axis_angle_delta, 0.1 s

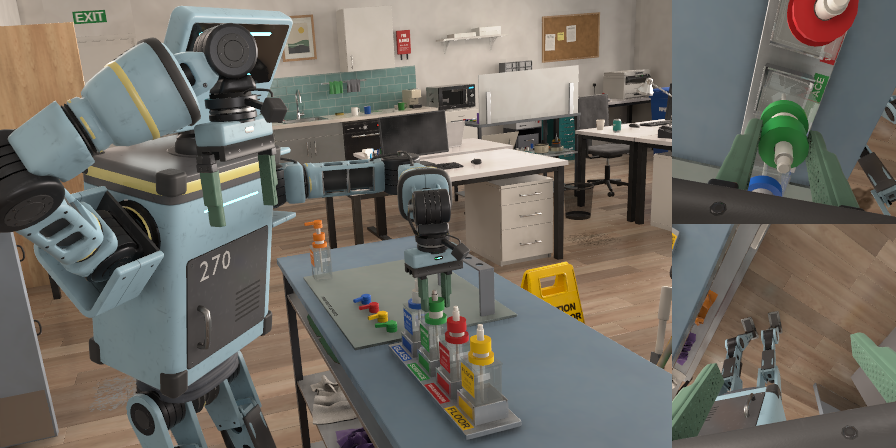R 361 -269 1335, 0 0 -100, 0 -100 0, 110. L 455 200 1015, 0 1 -100, -68 -73 0, 37. Base. Camera 886 -922 1515, -49 84 -25, 87 48 -9

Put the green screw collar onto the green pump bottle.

right position: 0.0 0.0 0.0
left position: 0.0 -0.1 0.0; rotation: -0.03 0.01 1.00 18.0; gripper: 5.2
base: 0.0 0.0 0.0
